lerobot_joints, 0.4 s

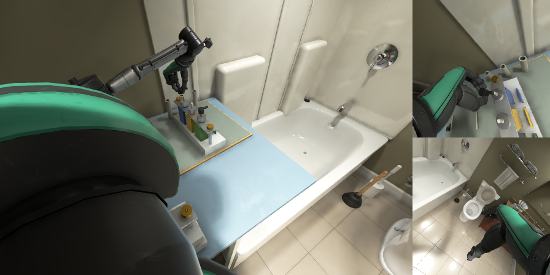R joints 95 71 -40 93 80 -108 16, 423 -419 512, 0 0 -100, 100 0 0, 96, tips 15 -12 123, 21 106 124, 4 106 125, -13 107 122, -28 104 102. L joints 28 76 -14 86 38 -105 89, 401 637 223, 0 -1 -100, 16 -99 1, 15, tips 15 -31 124, 24 -62 125, 6 -61 125, -10 -43 56, -22 -41 51. Torso joints 352. Base. Head 50 42. Camera 68 65 554, 46 56 -69, 76 -65 -2
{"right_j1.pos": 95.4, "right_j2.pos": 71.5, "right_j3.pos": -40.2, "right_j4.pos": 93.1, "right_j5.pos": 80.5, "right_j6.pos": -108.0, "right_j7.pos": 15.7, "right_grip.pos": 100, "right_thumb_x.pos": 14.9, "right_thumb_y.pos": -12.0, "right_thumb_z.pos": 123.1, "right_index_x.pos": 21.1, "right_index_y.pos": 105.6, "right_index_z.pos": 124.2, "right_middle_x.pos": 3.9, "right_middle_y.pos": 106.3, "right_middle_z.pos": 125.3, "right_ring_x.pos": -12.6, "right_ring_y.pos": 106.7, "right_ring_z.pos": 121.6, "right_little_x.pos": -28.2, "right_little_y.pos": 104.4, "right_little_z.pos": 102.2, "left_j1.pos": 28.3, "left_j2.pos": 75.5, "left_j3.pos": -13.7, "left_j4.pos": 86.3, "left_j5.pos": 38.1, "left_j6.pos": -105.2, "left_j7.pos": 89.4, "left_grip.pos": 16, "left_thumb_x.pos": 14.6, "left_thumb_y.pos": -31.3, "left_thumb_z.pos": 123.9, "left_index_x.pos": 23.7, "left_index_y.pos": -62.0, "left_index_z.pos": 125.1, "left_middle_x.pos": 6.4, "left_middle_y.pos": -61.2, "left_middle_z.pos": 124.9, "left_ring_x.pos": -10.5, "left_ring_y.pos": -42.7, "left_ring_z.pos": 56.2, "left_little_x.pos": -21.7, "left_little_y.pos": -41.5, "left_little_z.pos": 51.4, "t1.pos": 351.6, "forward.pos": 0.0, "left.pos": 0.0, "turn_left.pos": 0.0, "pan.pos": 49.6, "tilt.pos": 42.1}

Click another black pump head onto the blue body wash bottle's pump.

{"right_j1.pos": 95.4, "right_j2.pos": 71.5, "right_j3.pos": -40.2, "right_j4.pos": 93.3, "right_j5.pos": 80.5, "right_j6.pos": -108.0, "right_j7.pos": 15.8, "right_grip.pos": 100, "right_thumb_x.pos": 14.9, "right_thumb_y.pos": -12.0, "right_thumb_z.pos": 123.1, "right_index_x.pos": 21.1, "right_index_y.pos": 105.6, "right_index_z.pos": 124.2, "right_middle_x.pos": 3.9, "right_middle_y.pos": 106.3, "right_middle_z.pos": 125.3, "right_ring_x.pos": -12.6, "right_ring_y.pos": 106.7, "right_ring_z.pos": 121.6, "right_little_x.pos": -28.2, "right_little_y.pos": 104.3, "right_little_z.pos": 102.2, "left_j1.pos": 40.2, "left_j2.pos": 66.5, "left_j3.pos": -19.4, "left_j4.pos": 77.4, "left_j5.pos": 28.0, "left_j6.pos": -112.2, "left_j7.pos": 93.2, "left_grip.pos": 0, "left_thumb_x.pos": 15.6, "left_thumb_y.pos": -42.3, "left_thumb_z.pos": 120.9, "left_index_x.pos": 22.7, "left_index_y.pos": -57.0, "left_index_z.pos": 123.1, "left_middle_x.pos": 6.6, "left_middle_y.pos": -55.2, "left_middle_z.pos": 122.0, "left_ring_x.pos": -10.7, "left_ring_y.pos": -43.0, "left_ring_z.pos": 55.8, "left_little_x.pos": -21.7, "left_little_y.pos": -41.5, "left_little_z.pos": 50.4, "t1.pos": 351.6, "forward.pos": 0.1, "left.pos": -0.1, "turn_left.pos": 0.0, "pan.pos": 49.5, "tilt.pos": 42.0}
